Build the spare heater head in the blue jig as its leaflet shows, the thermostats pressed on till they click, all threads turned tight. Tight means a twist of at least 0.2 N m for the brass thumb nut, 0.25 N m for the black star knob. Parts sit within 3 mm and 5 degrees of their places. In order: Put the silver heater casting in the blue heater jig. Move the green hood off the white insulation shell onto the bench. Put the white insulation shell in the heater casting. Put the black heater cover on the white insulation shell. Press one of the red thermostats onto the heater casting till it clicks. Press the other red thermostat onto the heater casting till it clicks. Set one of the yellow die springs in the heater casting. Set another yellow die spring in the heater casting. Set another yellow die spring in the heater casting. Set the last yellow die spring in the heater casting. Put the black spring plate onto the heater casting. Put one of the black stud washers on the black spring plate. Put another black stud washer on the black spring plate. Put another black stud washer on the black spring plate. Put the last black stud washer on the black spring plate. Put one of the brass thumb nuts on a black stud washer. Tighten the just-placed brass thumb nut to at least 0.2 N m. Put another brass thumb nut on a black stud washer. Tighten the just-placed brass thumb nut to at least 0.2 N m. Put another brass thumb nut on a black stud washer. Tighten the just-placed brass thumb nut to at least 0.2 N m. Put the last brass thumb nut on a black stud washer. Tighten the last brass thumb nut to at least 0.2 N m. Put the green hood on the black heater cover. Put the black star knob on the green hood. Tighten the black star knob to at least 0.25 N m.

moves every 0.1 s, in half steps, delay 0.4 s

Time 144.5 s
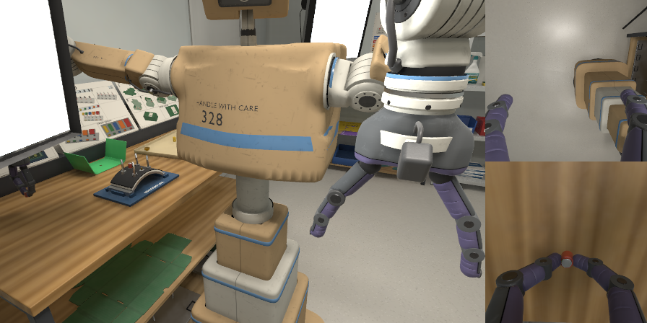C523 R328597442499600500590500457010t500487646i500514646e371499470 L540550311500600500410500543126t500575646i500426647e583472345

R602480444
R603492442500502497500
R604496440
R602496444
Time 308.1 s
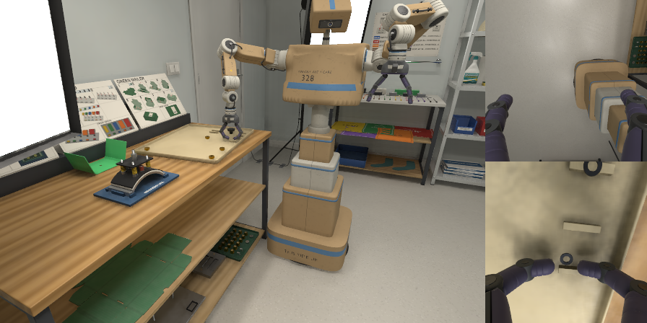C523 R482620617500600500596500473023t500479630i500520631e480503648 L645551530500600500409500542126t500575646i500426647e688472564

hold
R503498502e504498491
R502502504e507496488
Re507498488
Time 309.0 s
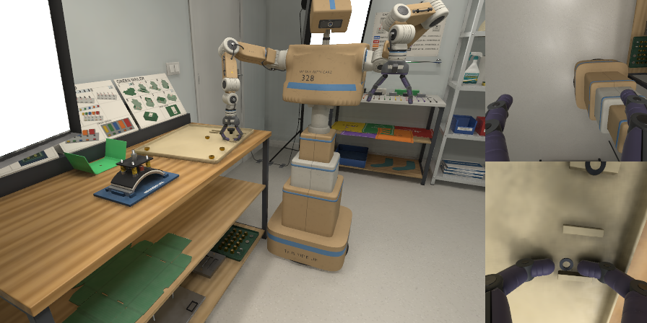C523 R482621617500600500596500473023t500480630i500520630e481502646 L645551530500600500409500542126t500575646i500426647e688471564

hold
hold
hold
Rt500502500i500499500
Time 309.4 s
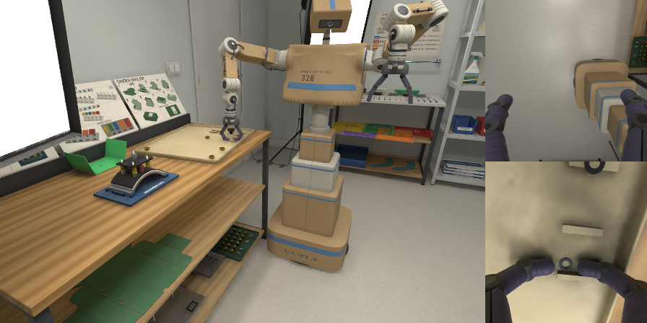C523 R482621617500600500596500473023t500480630i500520630e481502646 L645551530500600500409500542126t500575646i500426647e688471564

Rt500506500i500495500
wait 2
R502500501t500502500i500495500
Rt500502500
Rt500502501i500496501
Rt500498500i500500501
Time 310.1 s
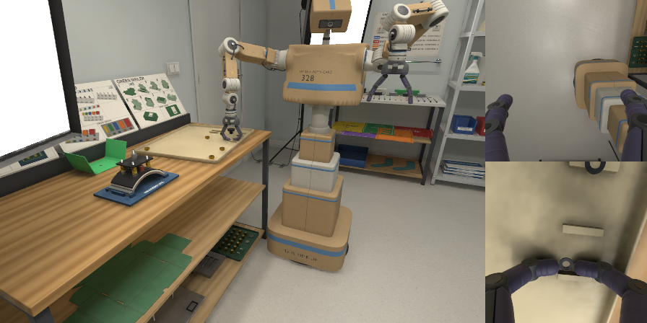C523 R482621617500600500596500473013t500485630i500515630e481502646 L645551530500600500409500542126t500575646i500426647e688471564

R500500503t500500499i500497498
Rt500502498i500496497
Rt500503499i500495498
hold
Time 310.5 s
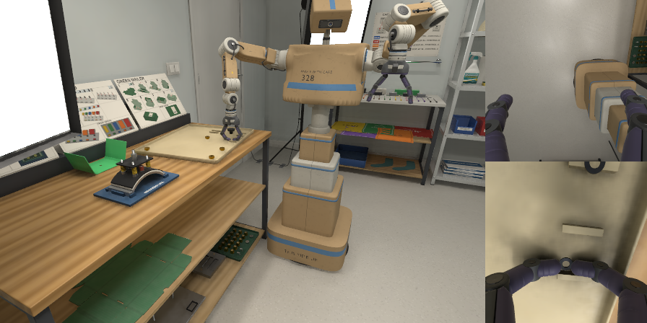C523 R482621617500600500596500473010t500486630i500513631e481502646 L645551530500600500409500542126t500575646i500426647e688471564

hold
R502496501
R502494501
R500488503
R500484503
R502478501
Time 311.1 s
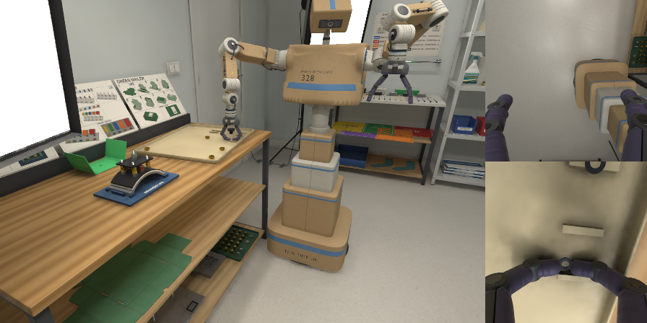C523 R482621617500600500596500473009t500486630i500512630e481502646 L645551530500600500409500542126t500575646i500426647e688471564

R502468501e496488515
R502438501e494468535
R502408501
R502392501
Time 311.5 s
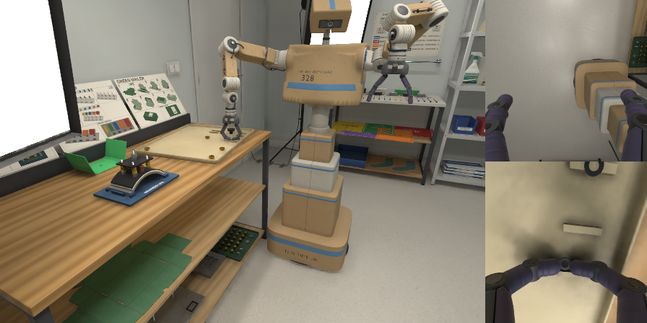C523 R482618617500600500596500473009t500486630i500512630e481500647 L645551530500600500409500542126t500575646i500426647e688471564

R499388502e511440543
R490388503500494500500e509450549
R478392506501486498500e513454542
R456404509503474500500
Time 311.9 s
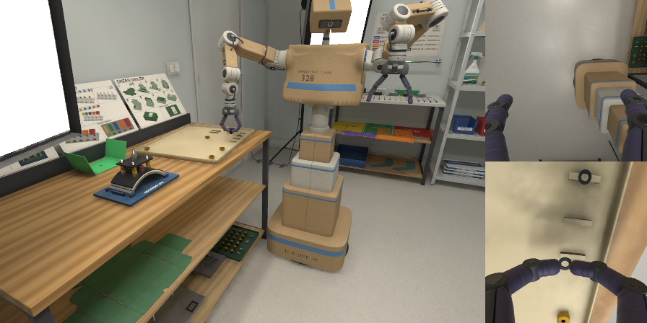C523 R482599617500600499596500473009t500486630i500512630e481490655 L645551530500600500409500542126t500575646i500426647e688471564

R432418514503460500500
R414444515502450501500
R408468516500446500500
R422484514502454501500
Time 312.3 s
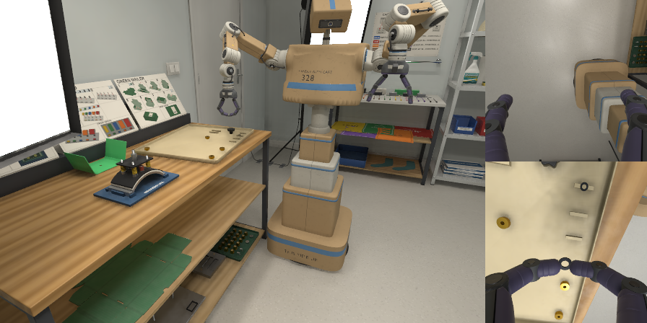C523 R477581618500600499598500483009t500486630i500512630e483480666 L645551530500600500409500542126t500575646i500426647e688471564

R444494511502468501500
R474496505500484503500
hold
hold
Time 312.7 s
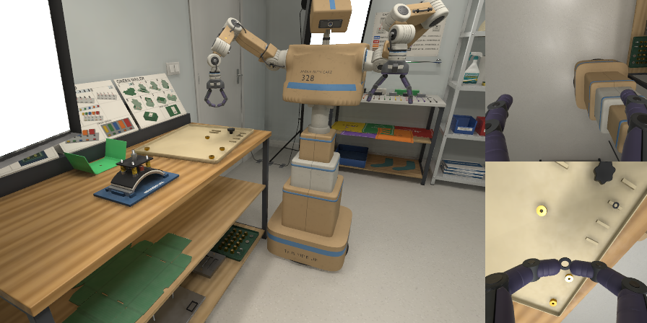C523 R459573621501600500598499517009t500486630i500512630e485478666 L645551530500600500409500542126t500575646i500426647e688471564

hold
R503498502
hold
B501500500
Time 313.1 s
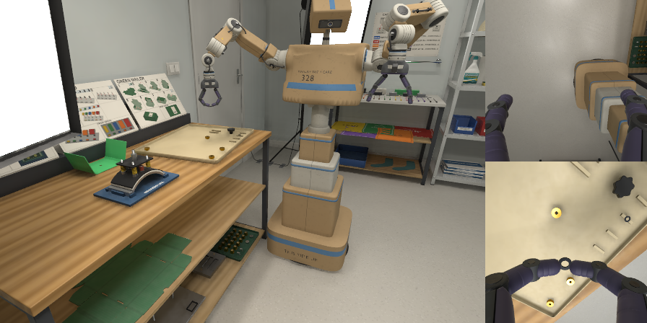C523 R455573622500600500597500524009t500486630i500512630e485478665 L645551530500600500409500542126t500575646i500426647e688471564

B503500500
B507500500
B511500500
B514500500
B517500500
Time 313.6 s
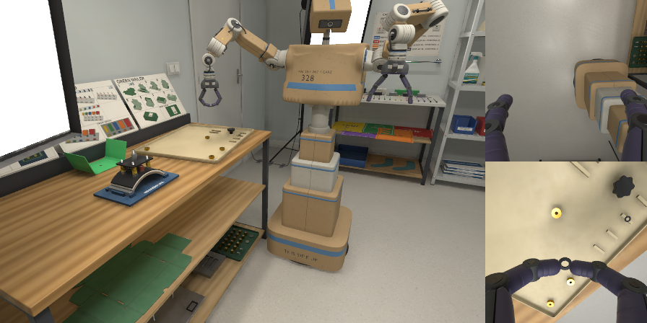C523 R455573621500600500597500524009t500486630i500512630e485478665 L644550529500600500409500542126t500575646i500426647e687471563

B521500500
B525500500
B528500500
B532500500
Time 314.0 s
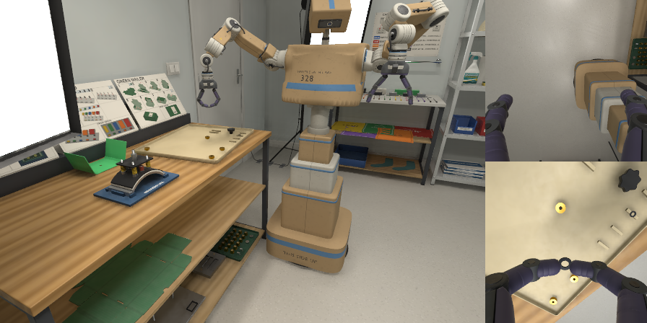C523 R453573616500600500597500524009t500486630i500512630e482478660 L642551525500600500409500542126t500575646i500426647e685471558

B535501500
B537501500
B539500500
B542500500
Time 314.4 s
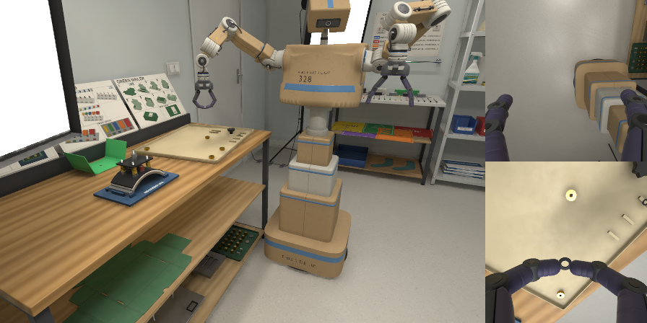C523 R447573604500600500597500524009t500486630i500512630e477478649 L637551513500600500409500542126t500575646i500426647e680471548

B544500499
B544500499
B547500500
B549501500
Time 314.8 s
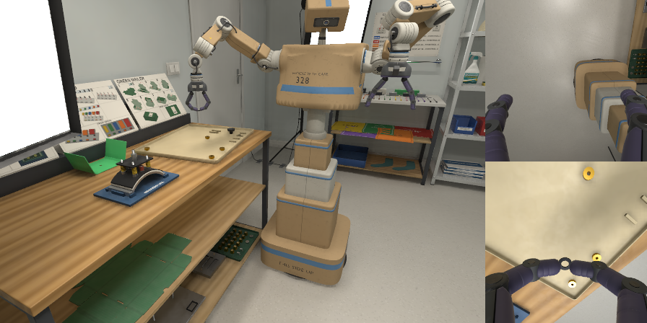C523 R440573589500600500597500524009t500486630i500512630e471478634 L630551497500600500409500542126t500575646i500426647e673471533

Rt500504498 B549501500
B550500500
B551500500
B550500500
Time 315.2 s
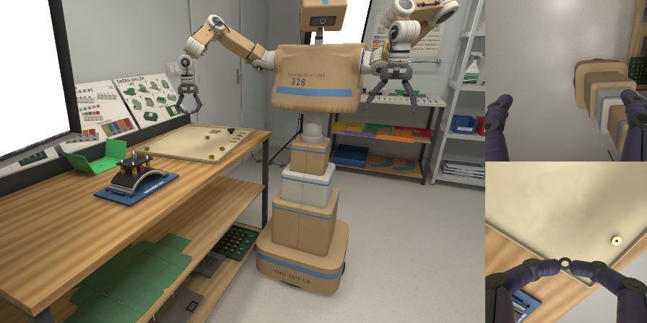C523 R433573574500600500597500524009t500486630i500512630e463478617 L622551482500600500409500542126t500575646i500426647e665471516

B550500500
B550500500
B548501500
B548501500
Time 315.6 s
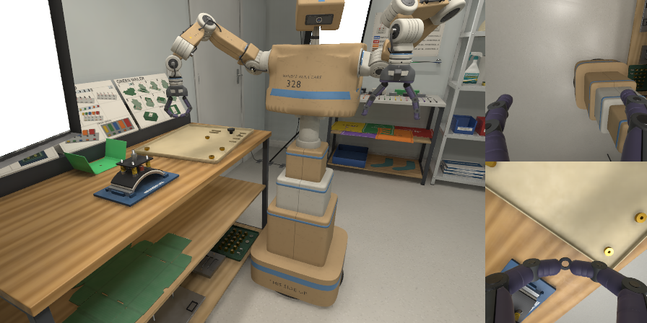C523 R423573553500600500597500524009t500486630i500512630e454478599 L612551461500600500409500542126t500575646i500426647e657471497

B547500499
B545500499
B544500500
B542501500
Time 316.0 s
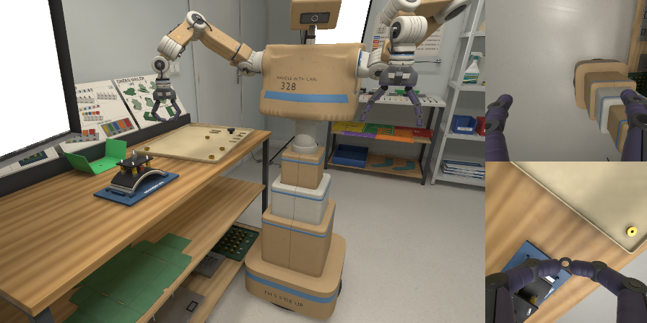C523 R415573535500600500597500524009t500486630i500512630e445478580 L604551443500600500409500543126t500575646i500426647e648471478

B538500500
B536500500
B533500500
B530501500
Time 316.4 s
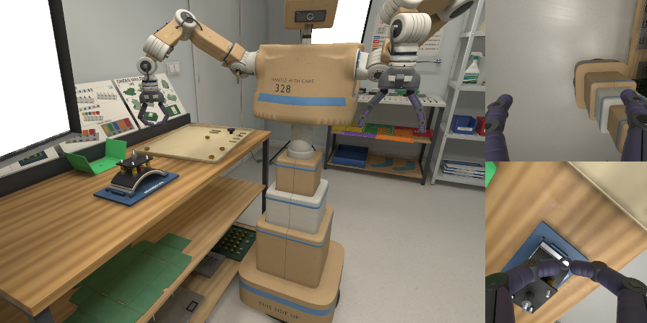C523 R408574521500600500597500524009t500486630i500512630e438478564 L597551428500600500410500543126t500575646i500426647e640471462

B527500500
B524500500
B520500500
B517500500
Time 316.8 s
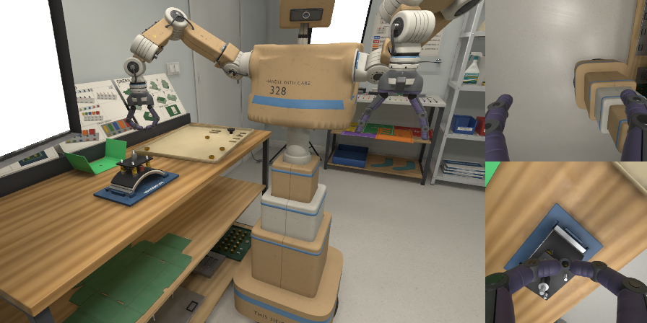C523 R402573508500600500597500524009t500486630i500512630e432478552 L591550416500600500410500543126t500575646i500426647e635471449

B513500500
B510500500
B506500500
hold
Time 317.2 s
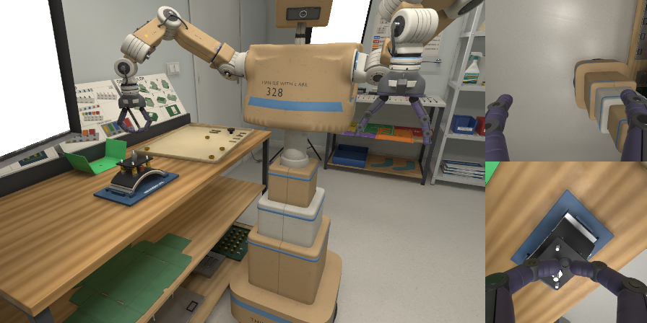C523 R399573500500600500597500524009t500486630i500512630e428478544 L588551408500600500410500543126t500575646i500426647e631471442

hold
hold
hold
hold
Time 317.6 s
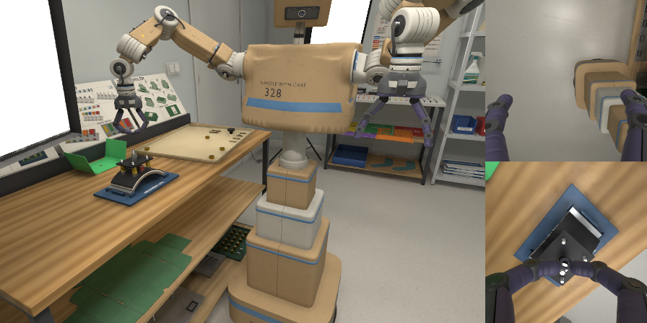C523 R397573497500600500597500524009t500486630i500512630e427478541 L586551405500600500410500543126t500575646i500426647e630471439

R500516497
R498538496
R498560496
R500570497
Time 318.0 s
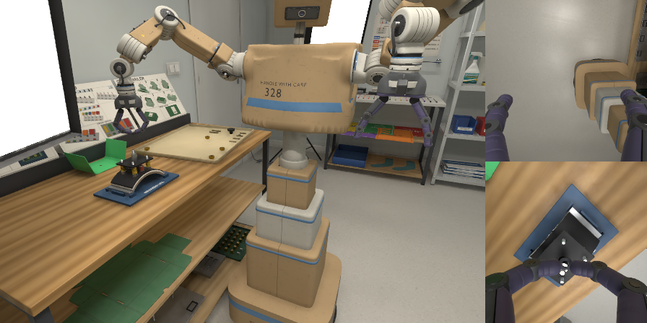C523 R397574497500600500597500524009t500486630i500512630e427478541 L586551405500600500410500543126t500575646i500426647e629471439

R500560500
R502542501
R504518501
hold
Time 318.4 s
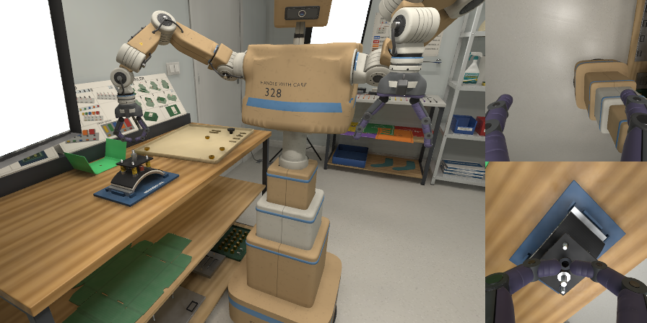C523 R397587497500600501597500524009t500486630i500512630e424484537 L586551405500600500410500543126t500575646i500426647e629471439

hold
R502496501
hold
hold
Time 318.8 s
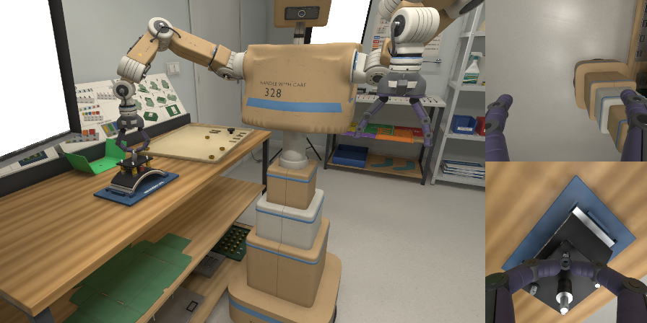C523 R397591496500600500597500524009t500486630i500512630e423488536 L586551405500600500410500543126t500575646i500426647e630471439

R502498501
R502500501
R502502501
R503504502
R503504502
R502502504
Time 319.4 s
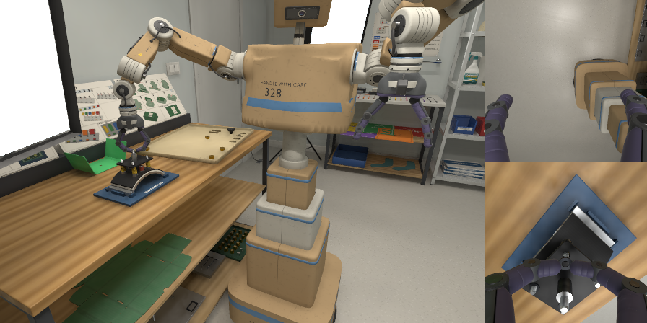C523 R397591496500600500597500524009t500486630i500512630e422488536 L586551405500600500410500543126t500575646i500426647e630471439

R500502503
R502504501
R502508501
R502508501
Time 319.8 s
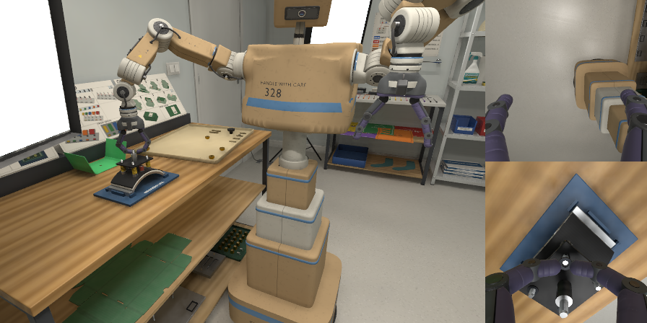C523 R397593496500600500597500524009t500486630i500512630e422489536 L586551405500600500410500543126t500575646i500426647e630471439

R502508501
R502504501
hold
hold
